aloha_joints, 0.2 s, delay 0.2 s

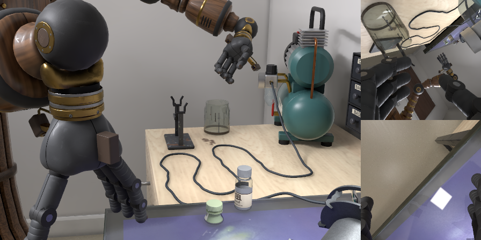R joints 51 0 60 0 -111 -90, 699 -237 77, 0 0 -100, 0 100 0, 126, tips 0 -75 145, 23 74 147, 0 74 147, -23 74 147. L joints -21 82 68 -24 84 -63, 430 548 131, 30 -85 -43, 80 -2 59, 37, tips 0 34 145, 23 -21 147, 0 -21 147, -23 -21 147. Torso joints 665. Camera 1080 -543 356, -58 76 -28, 79 61 0
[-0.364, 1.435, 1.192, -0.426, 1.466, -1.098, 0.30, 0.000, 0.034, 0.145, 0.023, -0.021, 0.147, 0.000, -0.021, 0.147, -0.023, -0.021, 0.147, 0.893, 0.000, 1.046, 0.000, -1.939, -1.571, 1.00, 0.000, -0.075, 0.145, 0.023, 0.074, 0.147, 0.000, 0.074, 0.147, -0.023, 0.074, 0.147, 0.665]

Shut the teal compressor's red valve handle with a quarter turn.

[-0.612, 1.410, 1.184, 0.052, 1.270, -1.174, 0.18, 0.000, 0.023, 0.146, 0.023, -0.019, 0.146, 0.000, -0.019, 0.146, -0.023, -0.019, 0.146, 0.893, 0.001, 1.045, 0.000, -1.939, -1.571, 1.00, 0.000, -0.075, 0.145, 0.023, 0.074, 0.147, 0.000, 0.074, 0.147, -0.023, 0.074, 0.147, 0.665]
